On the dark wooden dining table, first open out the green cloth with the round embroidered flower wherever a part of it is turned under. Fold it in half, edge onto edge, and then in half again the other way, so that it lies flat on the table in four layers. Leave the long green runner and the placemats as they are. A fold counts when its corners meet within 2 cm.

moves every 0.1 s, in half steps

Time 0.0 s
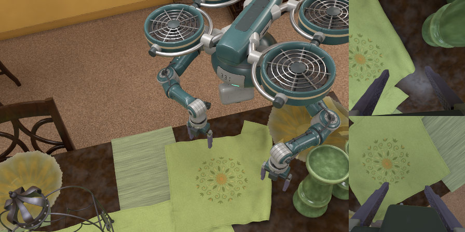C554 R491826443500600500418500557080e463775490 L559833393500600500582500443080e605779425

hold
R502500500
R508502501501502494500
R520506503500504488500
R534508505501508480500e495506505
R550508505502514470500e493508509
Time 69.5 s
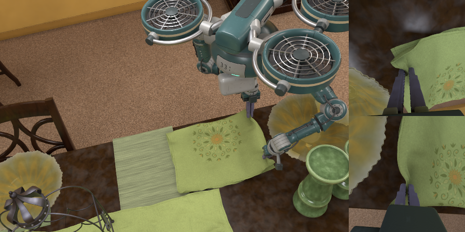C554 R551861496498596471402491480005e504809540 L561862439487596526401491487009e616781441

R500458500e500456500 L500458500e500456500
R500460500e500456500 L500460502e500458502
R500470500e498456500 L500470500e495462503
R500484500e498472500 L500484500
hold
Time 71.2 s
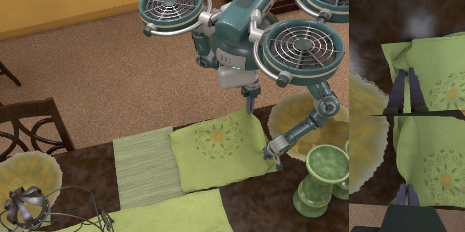C554 R551853496497596472402491480005e504798540 L563870442490596527402495483009e611779445

L507560521
L505548519
L502528510
hold
hold
hold
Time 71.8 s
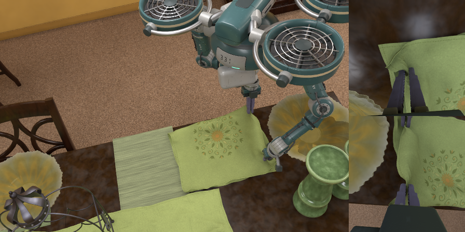C554 R551853496498596471402492480005e504798540 L564879445490596526402494483009e608784448

L500500500500500498510
L500500500500500500507
L498500500500500500500
L500500500
hold
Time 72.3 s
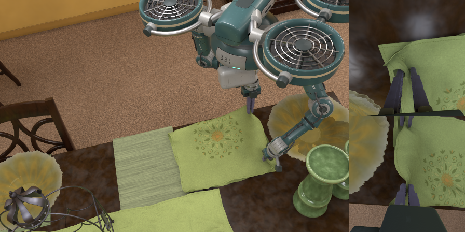C554 R551853496498596472402491480005e504798540 L564879445491596526402495483016e607784448

hold
L504496501500500500516
L510488501
L518478499500500500524
L524470491
L525468481
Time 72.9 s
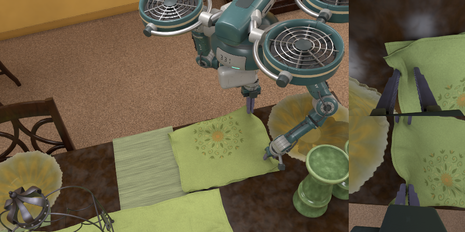C554 R551853496498596472402492480005e504798540 L568875445491596526401495484035e612781447

L524474473
L520486477
L510494487
hold
L500500500
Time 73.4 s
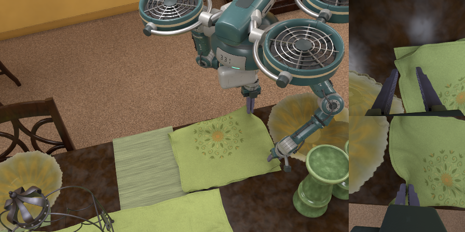C554 R551853496498596472402491480005e504798540 L571871441491596526402495483040e614777446

hold
L502502500
L516508504500498500500
L527516508500496502500
L527524506500494502500
L514528504
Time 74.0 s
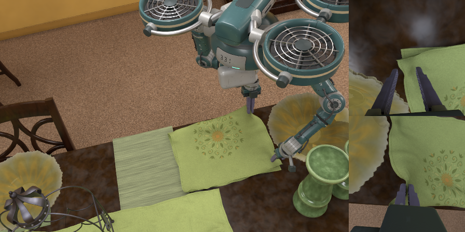C554 R551853496498596472402492480005e504798540 L576875442489596526402494481040e616777447

L498526502500498502500
L490522499
L488520496
L492518497
L496516499
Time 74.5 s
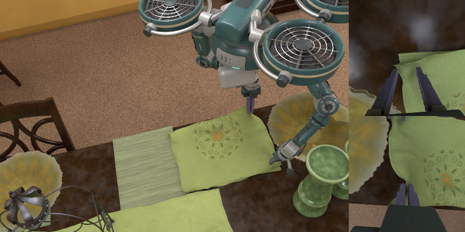C554 R551853496497596472402491480005e504798540 L574880442488596526402493480040e612781448

L498512500
L500508500
L500506500500500500497
L500506500500500500496
L500506500500500500509
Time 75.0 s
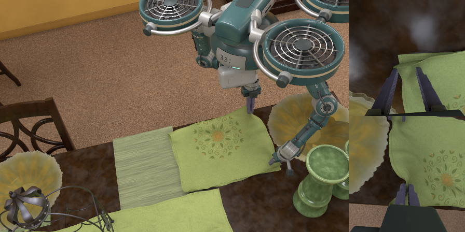C554 R551853496498596471402492480005e504798540 L574881441489596527402494480040e611782448

hold
L498504502498500502500
hold
L500506502
R500500502
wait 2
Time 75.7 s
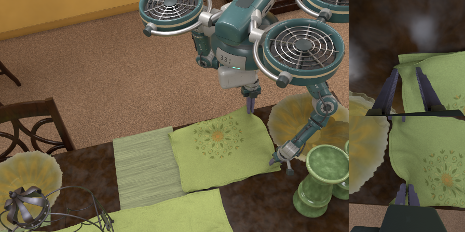C554 R551853496498596471402492480005e504798540 L574881441489596526402494480039e611782448

L496504501500500502490
L492504501500500502490
L488506500500500502490
L486504500500500502490
L486504500500500502490
L488504500500500502490
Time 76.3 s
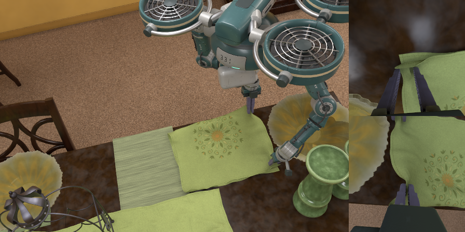C554 R551853496498596471402492480005e504798540 L572881441488596526402494480029e609783448

L488504500499500504490
L486504500499500504490
L488504500499500504490
L486504500499500504490
L490504500499500504490
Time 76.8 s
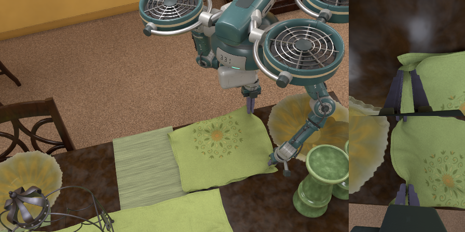C554 R551853496498596471402492480005e504798540 L570881440486596526402491480011e609783448

L495504503500500502495
L497504504500500502495
hold
hold
hold
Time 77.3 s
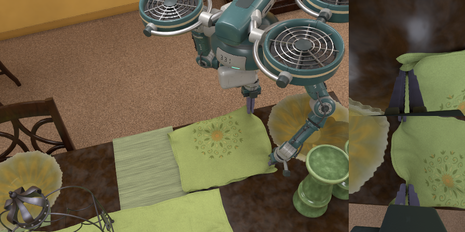C554 R551853496498596471402492480005e504798540 L569881440485596525403490480006e609783448

L500504502500500500490
hold
hold
L495486503
L493466503
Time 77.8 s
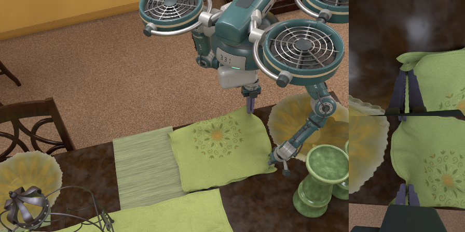C554 R551853496498596472402492480005e504798540 L568879441485596525403490480005e609783448

L492450499498502498500
L492442497497502493500
L491440495495502491500
L489438492493502491500
L487440490493504491500
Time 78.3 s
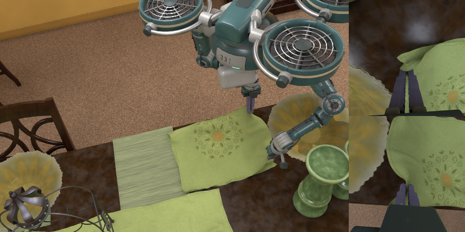C554 R551853496498596471402492480005e504798540 L566864439491597521402495482005e615776444

L485442490494504489500
L485452490493502491500
L489462492495502493500
L495480495
hold
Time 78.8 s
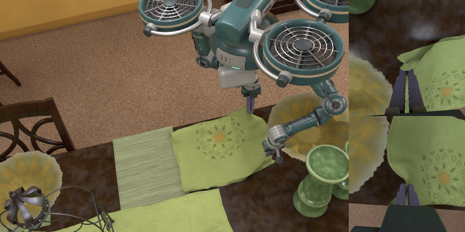C554 R551853496498596471402492480005e504798540 L564854437497599517401500484005e614773441

L500500500500500498500
L500500500
hold
hold
hold
R482486497493500495500 L484484498500502500500
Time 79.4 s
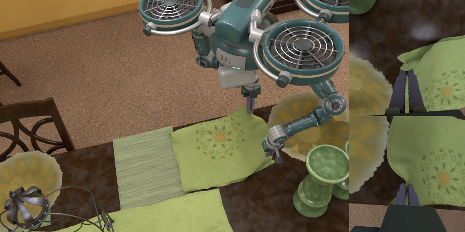C554 R551853496498596471402492480005e504798540 L563854437498599517401501484005e614774441

R465472493486502488500 L467468493
R443460489481500481500 L445454490498504500500
R433458486480500475500 L435450488498504500500
R423462486486498472500 L427456487496504499500
R421470486496496471500 L423466486494502499500
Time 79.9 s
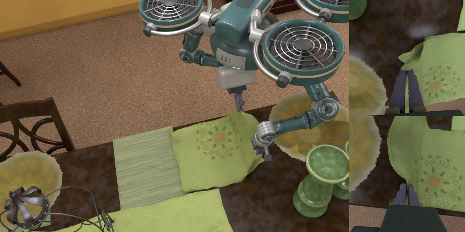C554 R537844494514590459402506480005e482794548 L550844435498599515401500486005e605776437

R419478484509496477500 L421478486492502499500
R416486483518496485500e407448476 L418484484490500499500
R413490485527496494500 L415490485488500498500
R413492487530496500500 L413490485486500500500
R413494487526496502500 L413494487486500500500
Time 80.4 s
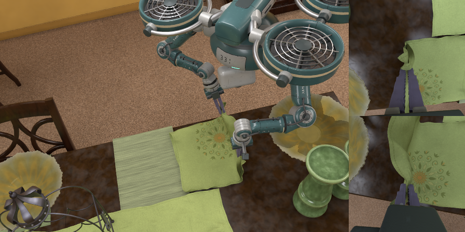C554 R516840490525593474404520479005e460782543 L529840431500600506401501487005e585780435

R411496487520498501500 L411498487488500502500
R411506489514498502500 L409506486489500504500
R415518487508500501500 L413516485493500509500
R419532488506500501500 L417530488494500513500
R419540488 L421540488493500517500
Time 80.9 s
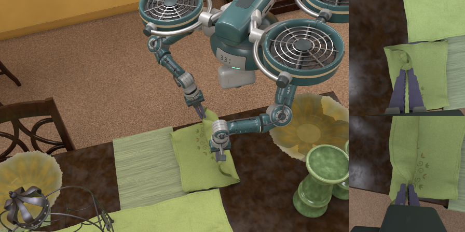C554 R493843486525596485404522480005e452773542 L507843428495600498401495487005e564779438

R425550489504500501500 L425550489491500521500
R431554490 L431554488488500525500
R447548492502500502500 L447548492489500523500
R462538496502500502500 L462538494491500517500
R480522497 L480524497495500509500
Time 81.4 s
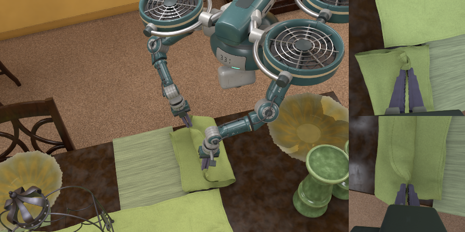C554 R478854484524596487404522481005e452773540 L492853425480598491403479488005e555780445

hold
L500502500500500502500
hold
hold
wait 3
L498498500
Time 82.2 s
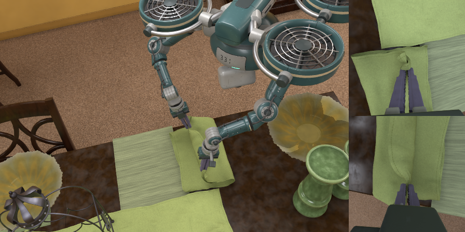C554 R477856484524596488404521481005e452773540 L491856425477597489404476488005e555780445

R500498500e496502501 Le505510497
Re493506503 Le507516493
Re491512505 Le509522491
Re493514505 Le510524489
Re491518505 Le510528487
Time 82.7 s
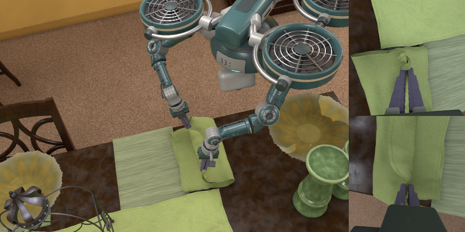C554 R477856484524596488404521481005e451776540 L490855425477597489404476488005e557784444

Re491520507 Le510530487
Re491522507 Le510532487
Re491524507 Le508534487
Re491526507 Le506536487
R500498500e491526505 Le506534487
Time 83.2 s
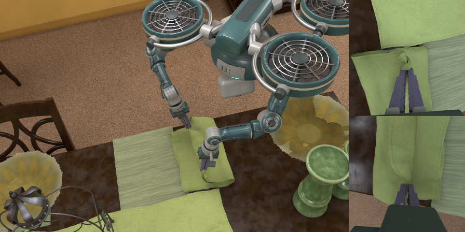C554 R477856484524596488404521481005e449781542 L490855425477597489404476488005e559793441

Re491526505 Le504534486
R500500500500498498500e491526503 Le502534486
Re491528503 Le502534488
Re493528503 Le500534490
Re493528503 Le500530490
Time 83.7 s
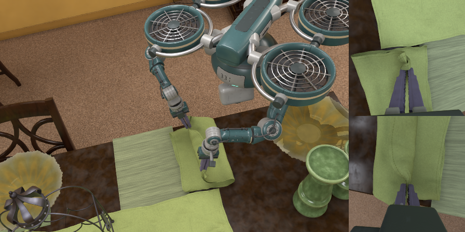C554 R477856484524596488404522480005e446788543 L490855425477597489404476488005e559801438

Re494526501 Le500528490
Re494524499 Le497524491
Re496520499 Le497522493
R500502500e496518499 L500502500e499518496
Re498514500 Le499514496
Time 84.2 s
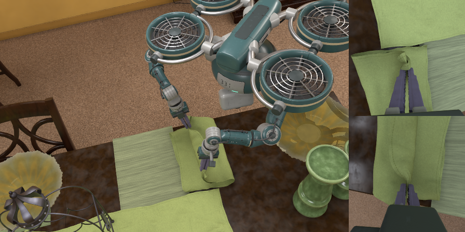C554 R477856484524596488404522480005e445794544 L490855425477597489404476488005e559808435

hold
Re498508500 Le500508498
hold
hold
hold
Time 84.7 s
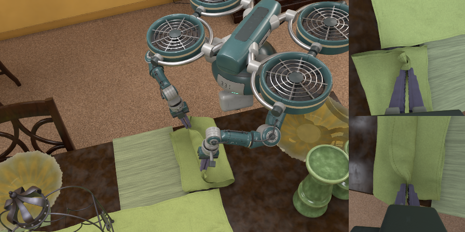C554 R477856484524596488404522480005e445796543 L490855425477597489404476488005e559809435

hold
hold
R486516496500502500500 L486516496502500502500
R473530492 L471532492501502504500
R465540491503500494500 L461542490497500504500
R463540490508498489500 L459544490491500503500
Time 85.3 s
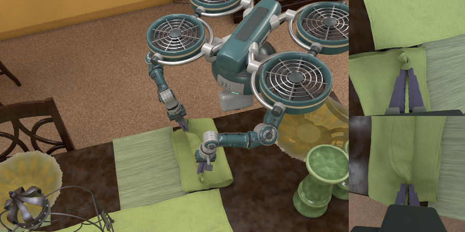C554 R472861482526596489405523481005e445797543 L486861424476596490404474488005e555809437

R463542490512498486500 L461544490488498502500
R463542488513498484500 L461544488485498506500
R465542491511498479500 L463546488482498510500
R467542491511498477500 L465548491482500511500
R469540491513498484500 L467544493484500510500
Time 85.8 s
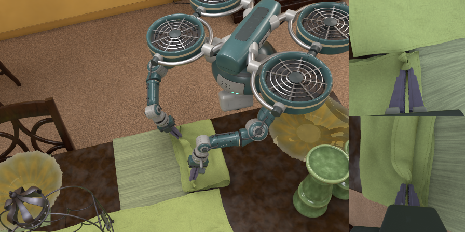C554 R464871480542591500411541482004e447803533 L476872421471593477406468491005e548810444

R473536492511496492500 L471538492489500506500
R482522495509498497500 L483522493
L494508497498500502500
hold
hold
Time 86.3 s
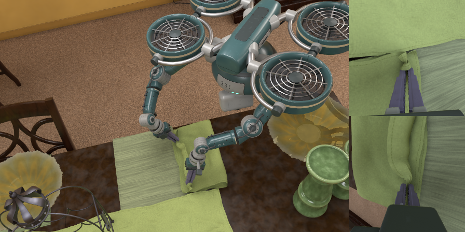C554 R460876479546589506413546483004e450805525 L472877420468591473407465492005e544810448

hold
L500500500
hold
hold
hold
L500500500
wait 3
R500500500500500500510 L500500500500500500510
R500500500500500500509 L500500500500500500509
hold
hold
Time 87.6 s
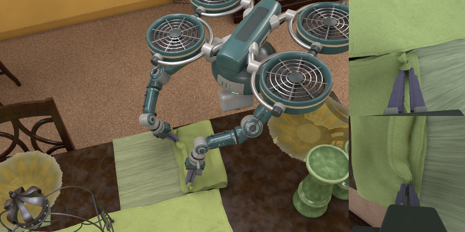C554 R460876479546589506413546484004e450805525 L472877420469591473406465492012e544810448

hold
hold
R498498500500500500518 L498500500500500500518
R490492499 L490494499
R480484497500500500526 L484486498500500502526
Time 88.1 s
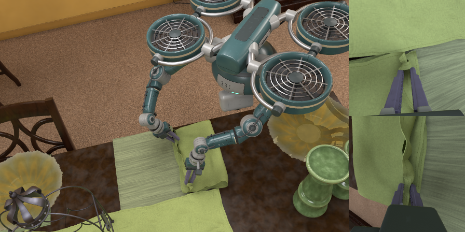C554 R459875479546589506413546484013e449805525 L472877420469591473406466492014e543809448

R474474496 L480474501
R478468497 L486466502
R482462497 L491458503
R488462498 L498462502
R494474499 L500474500
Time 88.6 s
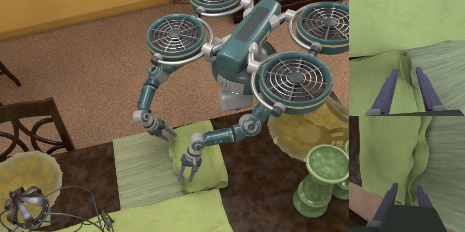C554 R455868478546589505413546484039e448801525 L469869420468591473407465492040e542807447

hold
hold
R504502503498500502500
R515502510495500509500
R531502521489502517497
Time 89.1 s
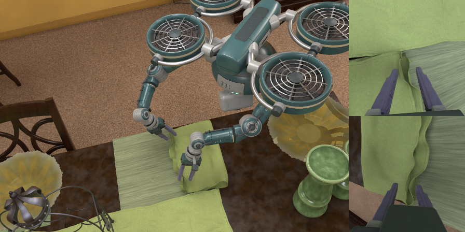C554 R455866479544590504412544483039e447801528 L469867420468591473407465492040e542806447

R542504531484504524500
R546504533479504529500
R542502531477502531500
R532500527475502533500
R519506519477502529500
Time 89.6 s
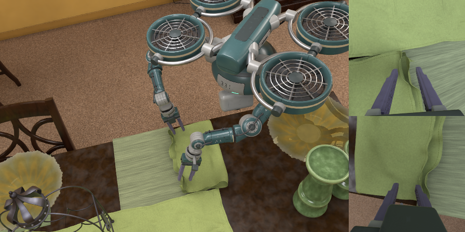C554 R464867486521597489404519481036e446796548 L469867420468591473407465492040e542806447

R510520514483502522500
R499530506488502514500
R489532504492502511500
R482524499
R476518498
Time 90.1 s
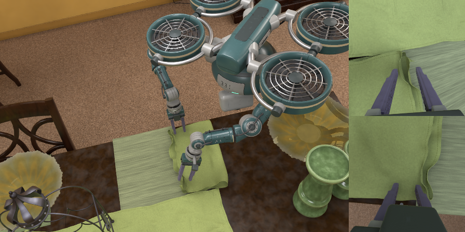C554 R464873488505597476402500482036e447796553 L469867420468591473407465492040e542806447

R474516496500500500497
R476518496
R482518497
R488518498500500502496
R490516499
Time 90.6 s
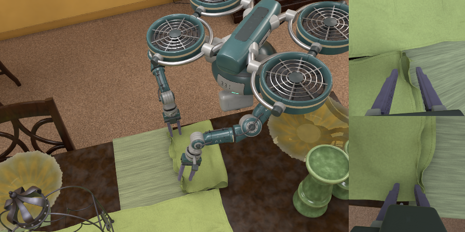C554 R459877487504597476402500482032e448798552 L469867420468591473407465492040e542806447

R494516499500500500503
R496510499
hold
hold
hold
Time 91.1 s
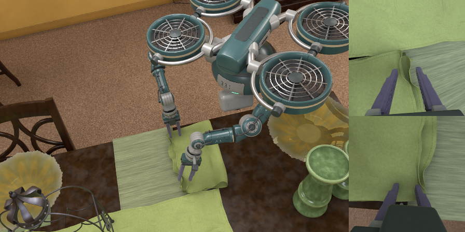C554 R458879487504597476402500481035e448798552 L469867420468591473407465492040e542806447

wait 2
R502502500500500500490
R506502501500500500490
R508502501500500500490
R510502501
R512502504500500500490
